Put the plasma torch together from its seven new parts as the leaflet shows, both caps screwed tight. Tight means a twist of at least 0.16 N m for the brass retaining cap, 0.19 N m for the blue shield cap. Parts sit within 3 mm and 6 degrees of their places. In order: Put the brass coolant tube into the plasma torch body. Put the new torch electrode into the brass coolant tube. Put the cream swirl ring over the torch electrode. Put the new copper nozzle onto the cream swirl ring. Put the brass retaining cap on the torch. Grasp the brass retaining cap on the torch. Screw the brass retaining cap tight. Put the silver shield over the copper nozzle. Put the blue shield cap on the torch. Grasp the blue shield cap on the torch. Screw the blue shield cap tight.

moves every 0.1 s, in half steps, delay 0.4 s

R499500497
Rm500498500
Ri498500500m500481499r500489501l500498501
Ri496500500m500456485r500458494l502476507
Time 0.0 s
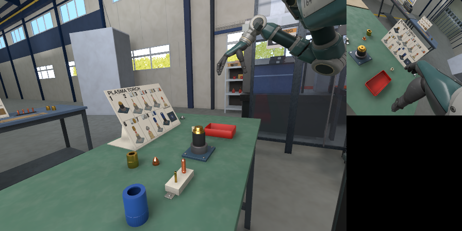C514 R571501458499600499402500521096t515488623i521606624m504606625r487607622l472604602e657495422

Ri495500500m502445462r502437467l506446496
Rm502459456r503449447l507439468
Ri498500500m502482469r502476456l505461455
Rl501489465
Rm500499494r500500496l500501484
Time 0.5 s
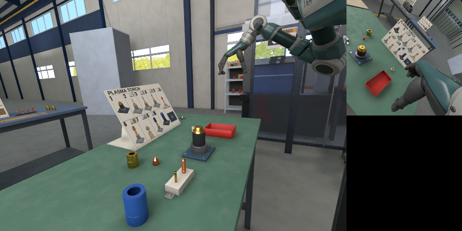C514 R571501458499600499402499521086t515488623i518605624m504573618r487577620l473589608e657495422

Rm500500495r500500498l500501494
Rr500501496l501500497 B496496500
B487487501
Rr500500498 B475476502
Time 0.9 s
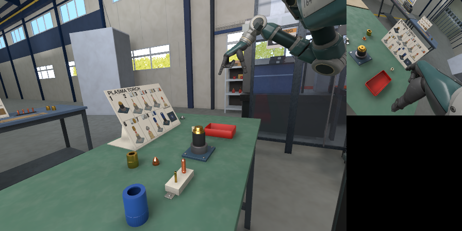C514 R571501458499600499402500521072t515488623i516605624m506544579r490539570l478539564e657495422

Rr500500499 B467468502
B465467502
B471472502
B482482501
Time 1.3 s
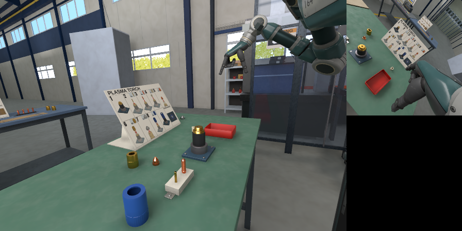C514 R575501461500600500402500520072t515488623i516605624m506544574r490540567l479539560e663495426

hold
hold
hold
R500500500
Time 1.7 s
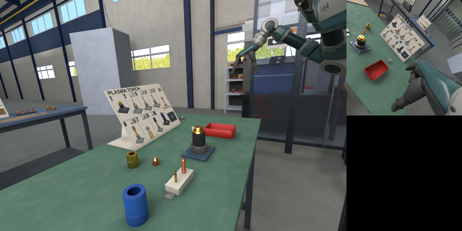C514 R592501471499600499402499520072t515488623i516605624m506544574r490540566l479539560e675495434

hold
hold
hold
hold
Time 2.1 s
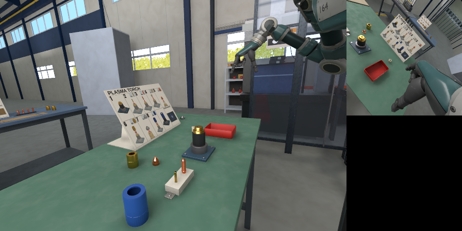C514 R589501469500600500402500520072t515488623i516605624m506544574r490540566l479539560e676495436

hold
hold
R479504501t500504501i500496501
R457510506500498500500t500510501i500491501
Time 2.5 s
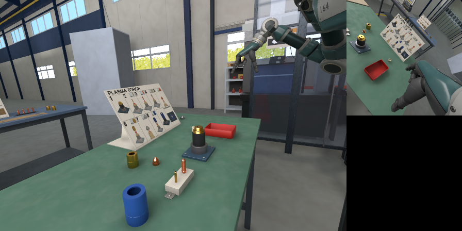C514 R591501470499600499402499520072t515488623i516605624m506544574r490540566l479539560e677495435

R432516507500494500500t500511501i500489501
R415518505500494500500t500513500i500487500
R403520502500494500500t500512500i500487500
R395522496501494503500t500513500i500487500
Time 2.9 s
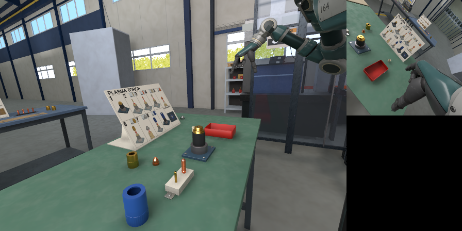C514 R588501471499600499402500520068t515490624i516603625m506544574r490540566l479539560e676495436

R394522488501492503500t500514500i500487500
R395520482502490501500t500512500i500488500
R396518471499490502500t500510500i500488500
R399518462499492502500t500509500i500489500
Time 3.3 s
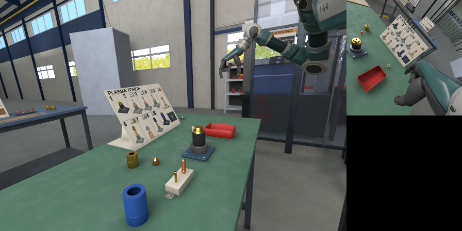C514 R570506472500600499401500515044t515506624i516586625m506544574r490540566l479539560e666495450

R403516453501492503500t500509500i500490500e417502533
R407514444501490503500t500509500i499496500e413512520
R414512431499488502500t500503500i500497500e412520508
R420510423499490502500t500504500e413526495
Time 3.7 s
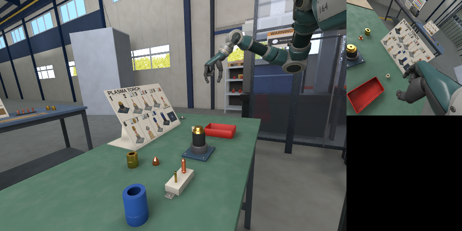C514 R548511467501600499400501509022t515520624i516571625m506544574r490540566l479539560e650492464

R428506416498490504500t500505498i501493498m500500499l500500499e415530483
R437504411499490502500t500502500i500499500m500500501e419532474
R445504407499490502500t500505499i500495499m500500499
R450502402501490503500t501510497i501490497m500500497r500500497l500500498
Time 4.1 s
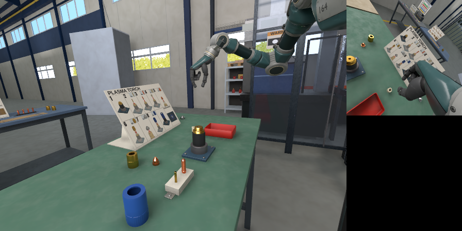C514 R529514455501600500400501501011t515528624i515564625m506544574r490540566l479539560e631494469

R455500400501490503500t500499501i499502501m500500501r500501500l500500501
R461500398500490500500m500500502l500500501
R466500397500490500500t499493502i499508502m500500502r500500502
R470498397499490502500
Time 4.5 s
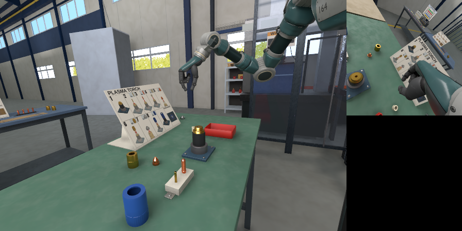C514 R515516436500600499400500494004t515533624i516560625m506544574r490540566l479539559e613500464

R476496395499490502500
R477496393500492500500
R478496394500492500500
R481496393500490500500
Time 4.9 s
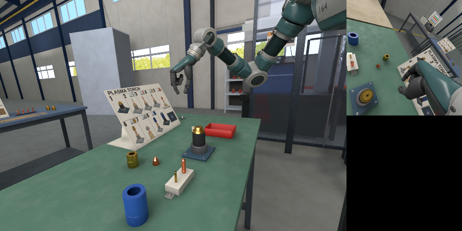C514 R507516415500600500401500487007t515531625i515562625m506544575r490540566l478539560e597505454

R483498394500490500500
R484496392499492502500
R487496391499492502500e448484457
R487496394500490500500e440466477
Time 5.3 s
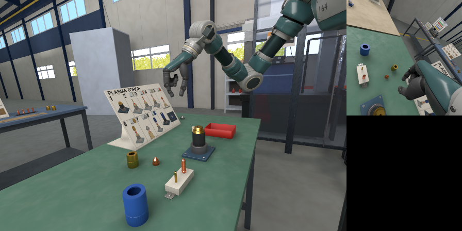C514 R502515390500600500402500479008t515531624i516563625m506544574r490540566l478539560e582508438

R489498408500490500500e448470475
R492498420e466486461
R495498437497496501500
R497498456497496501500
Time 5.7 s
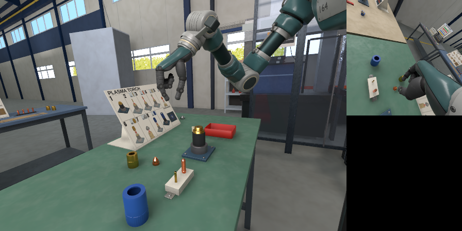C514 R499515369500600500404500474008t515531624i516563625m506544574r490540566l478539560e574507429

R499500475500496500500
R501498489
R502498496
hold
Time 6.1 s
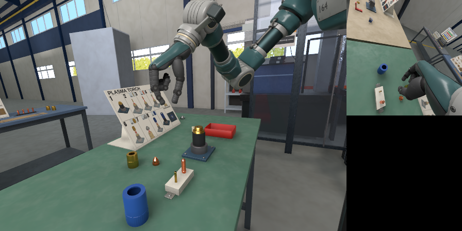C514 R497515354500600500405500469008t515531624i516563625m506544574r490540566l478539560e565503422

R502500496
hold
hold
hold
hold
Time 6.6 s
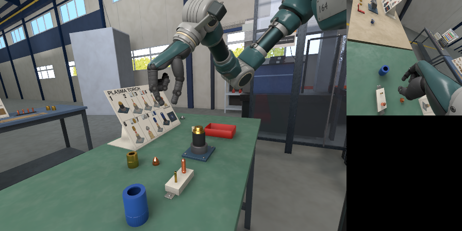C514 R496515352500600500405500468008t515531624i516563625m506544574r490540566l478539560e564502420

R504498497
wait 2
R502500496
hold
R502502496
R503512499e500512500
R503524499e500526500
R501536498e500536500
R502546496e502540501
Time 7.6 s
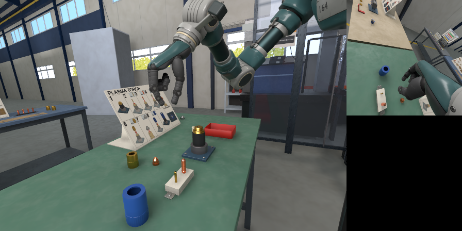C514 R497515352500600500405500468008t515531624i516563625m506544574r490540566l478539560e564502419

R502550496e504542502
R503544499e502542501
R503540499e500540500
R501536498e498538499
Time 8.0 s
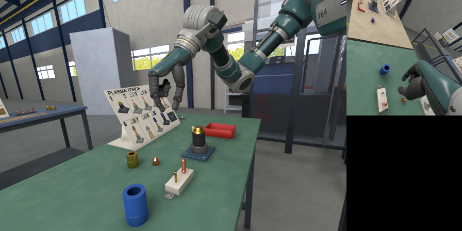C514 R497521352500600500405500468008t515531624i516563625m506544574r490540566l478539560e565509420

R501536498e498538499
R502538496e498540499
R502542496e500542500
R501540498e500540500
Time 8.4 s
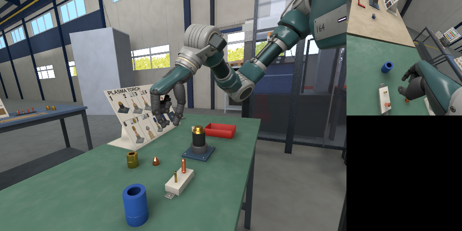C514 R497530352500600500405500468008t515531624i516563625m506544574r490540566l478539560e565516420

R503538499e499538502
R504536497e497538501
R502540496e498540499
R501540498e498540499
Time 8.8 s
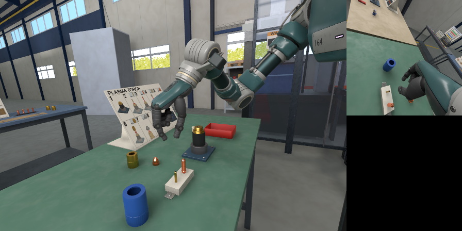C514 R497538352500600500405500468008t515531624i516563625m506544574r490540566l478539560e565525420

R501538498e498540499
R501530498e496538500
R502520496e494528499
hold
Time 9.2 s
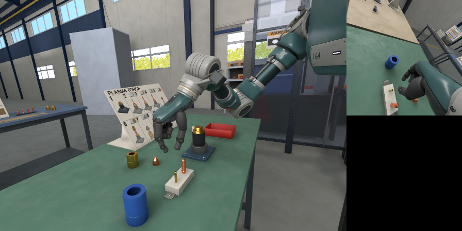C514 R497547352500600500405500468008t515531624i516563625m506544574r490540566l478539560e565534420

hold
R503500499
hold
hold
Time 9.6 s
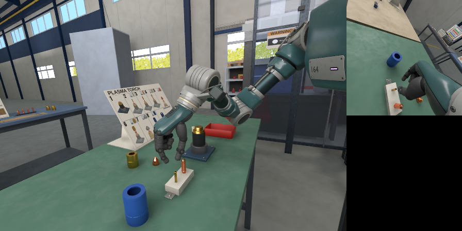C514 R497554352500600500405500468008t515531624i516563625m506544574r490540566l478539560e564542420

hold
hold
hold
Re491488513
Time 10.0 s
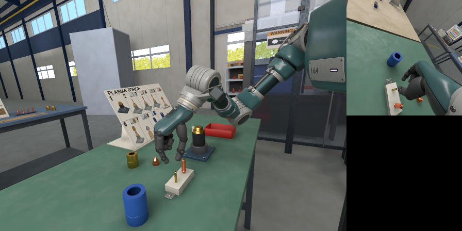C514 R497554352500600500405500468008t515531624i516563625m506544574r490540566l478539560e564542420

R502498496e474464539
R500498496e462442555
Re459432556
Re460428550
R504498497e463424544
R504498495e464420538
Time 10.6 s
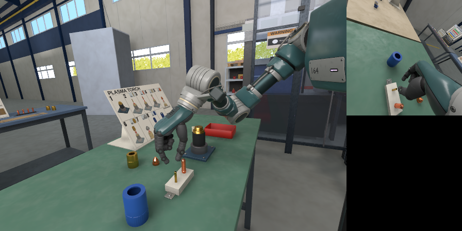C514 R497554352500600500405500468008t515531624i516563625m506544574r490540566l478539560e559535426

R503500495500498500500e465416530
R502500496e469416523
Re472414515
R504500497e475412510
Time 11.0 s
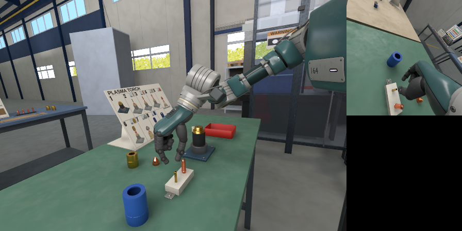C514 R497554352500600500405500469008t515531624i516563625m506544574r490540566l478539560e553523434

Re475406501
R503500495e478410494
Re482412487
Re487430485
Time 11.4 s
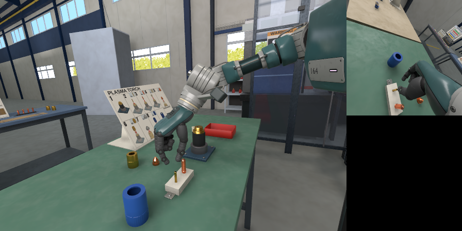C514 R497554352500600500405500468008t515531624i516563625m506544574r490540566l478539560e546505439

R503500499
R503500499
hold
hold
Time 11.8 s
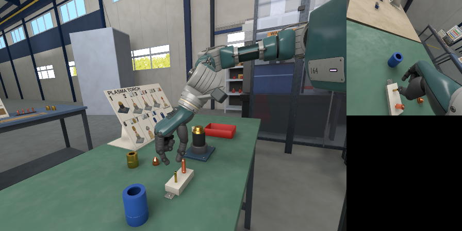C514 R497554352500600500405500469008t515531624i516563625m506544574r490540566l478539560e541485437

hold
hold
hold
R503512504
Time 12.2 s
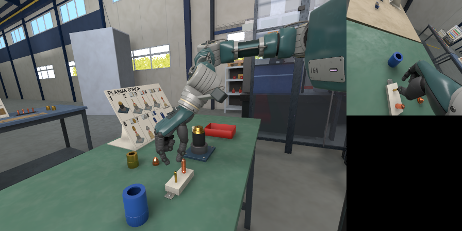C514 R497554352500600500405500469008t515531624i516563625m506544574r490540566l478539560e541481437

R505526509
R505542512
R507548512e505528507
R505546507e502520501
R504536502e501518498
R502522496
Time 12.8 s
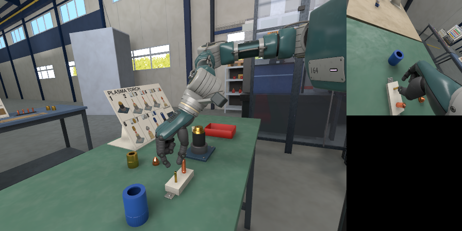C514 R497558353500600500405500469008t515531624i516563625m506544574r490540566l478539560e541483437

R501510498
R501504498
hold
hold
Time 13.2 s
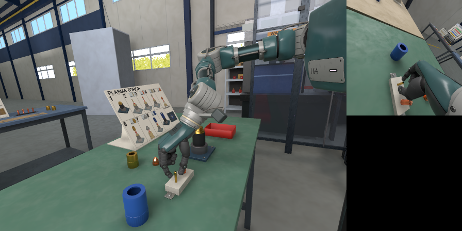C514 R498567355500600500405500468008t515531624i516563625m506544574r490540566l478539560e542489438

Rt500506500i500496500
hold
Ri500495500
Rt500505500i500495500
Rt500504500i501495500
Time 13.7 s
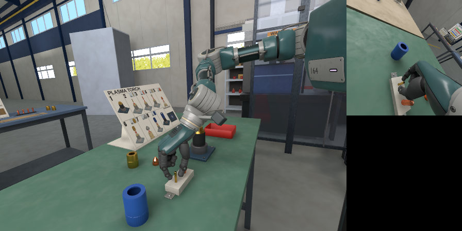C514 R497568355500600500405500468007t515531624i516562625m506544574r490540566l478539560e542489438

Rt500504500i501495500
Rt500503499i500496499m500500499r500500499l501500499
Ri500497498m500500498r500501498l501500498
Rm500500497r500500497
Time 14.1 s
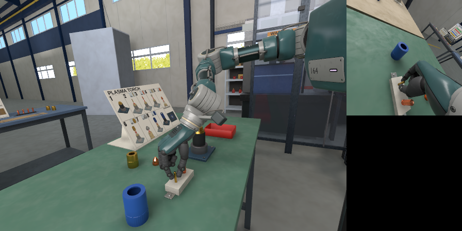C514 R497567355500600500405500468000t515537625i516557626m506544574r490540566l478539560e542489438

Rm500500497r500500497l500501498
hold
hold
R502490496
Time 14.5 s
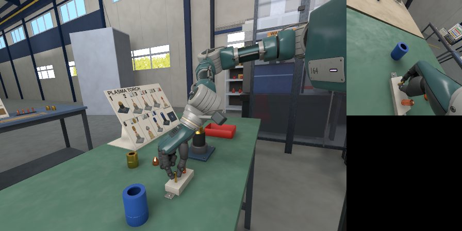C514 R497567355500600500405500468000t515538625i516556625m506544573r490540565l479539559e542489438

R501480498
R503470499
R504460502500498500500
R509442509500494500500
R512428521500492500500e513446533
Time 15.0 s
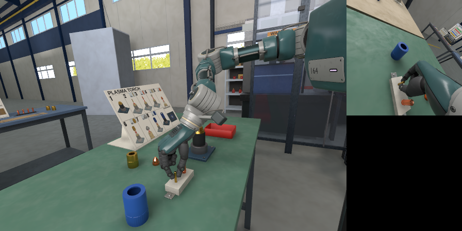C514 R498566355500600500405500468000t515538625i516556625m506544571r490540563l479540557e542488438

R521424539502488501500
R530428557502486501500
R537434569500486500500
R539442575501484498500e564452578
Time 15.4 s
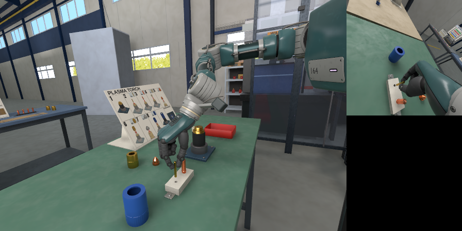C514 R498556357500600500406500466000t515538625i516556625m506544571r490540563l479540557e544480443

R540450577501484498500e572456575
R543458581501484498500e583466576
R544464584501484498500e591476573
R543468585500482500500e598486568
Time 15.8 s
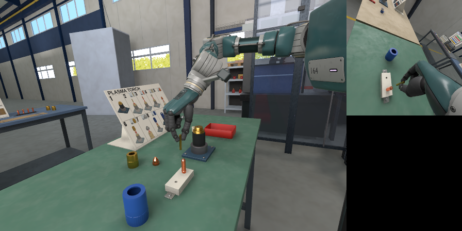C514 R504542368499600500409499458000t515538625i516556625m506544571r490540563l479540557e551472454

R540476577500484500500e595494560
R536484567501486498500
R526492551503486499500
R516498535503488499500
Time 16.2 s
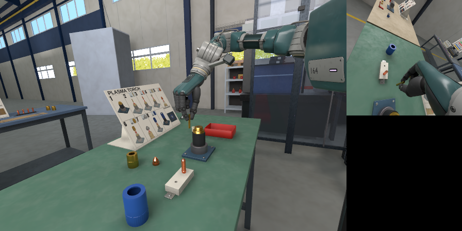C514 R512533386500600500415500448000t515538625i516556625m506544571r490540563l479540557e568464471

R511502519
R505502507500496500500
R504502500
Rt501503499i500498500m500500499r500501499l500500499
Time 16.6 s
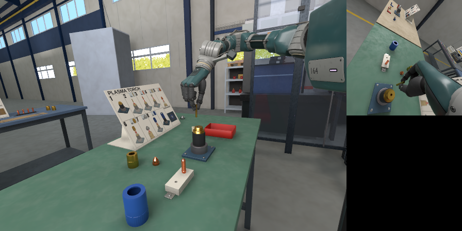C514 R520529401499600499421499438000t515538625i516556625m506544571r490540563l479540557e586464481

hold
hold
hold
hold
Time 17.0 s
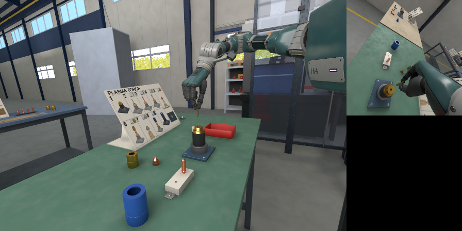C514 R521529404499600500424499435000t515538625i516556625m506544571r490540563l479540557e589465483

hold
hold
R503508499
R504518502497500501500
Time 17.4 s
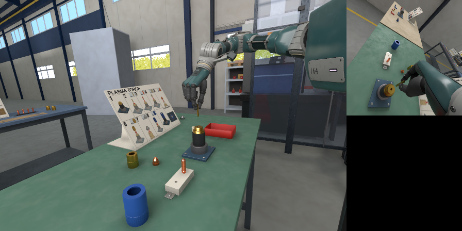C514 R521529404500600500424499435000t516538624i516557626m506544570r490541562l478540556e589465483

R508526506493500505500
R511530510489500508500
R512530508
R508524502496500503500
R502516496
R500510496
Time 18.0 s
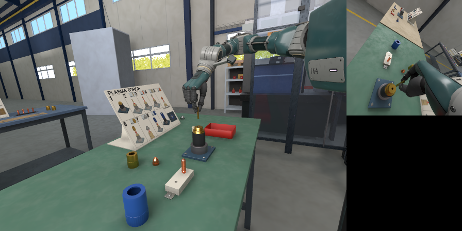C514 R521533405498600497424497435000t516538624i516557626m506544570r490541562l478540556e591468484

hold
R504502497
hold
hold
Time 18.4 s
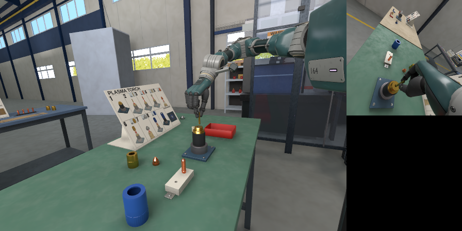C514 R523538406495600493424492436000t516538624i516557626m506544570r490541562l478540556e594471485

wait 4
R499500497
R497504496499500502500
R497506496
R499504497
R499504497
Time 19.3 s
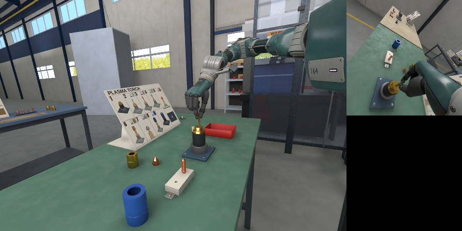C514 R523539406495600493424492436000t516538624i516557626m506544570r490541562l478540556e594472485

R499504497
R499504497
R499504497
R499504497
